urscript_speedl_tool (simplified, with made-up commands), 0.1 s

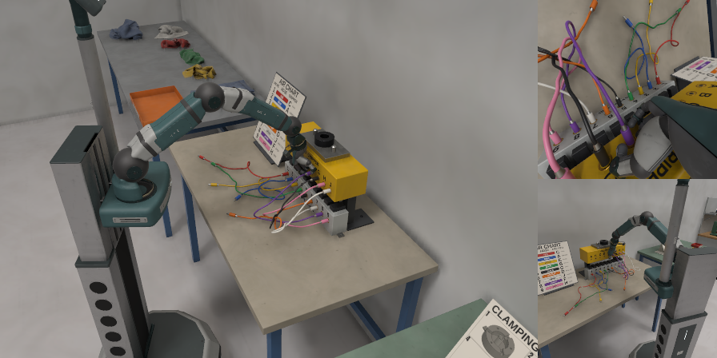R 161 1049 1574, 65 69 -33, -33 64 69, 20, tips 17 22 107, 18 71 108, 6 44 68. Base. Camera 2060, -1 56 83, 100 1 0

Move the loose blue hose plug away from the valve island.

speedl(in_tool([0.000, 0.000, 0.000, 0.00, 0.00, 0.00]), a=5)
rq_move(202)
set_thumb([0.000, 0.000, 0.000])
set_index([0.000, 0.000, 0.000])
set_middle([0.000, 0.000, 0.000])
set_base([0.000, 0.000, 0.00])
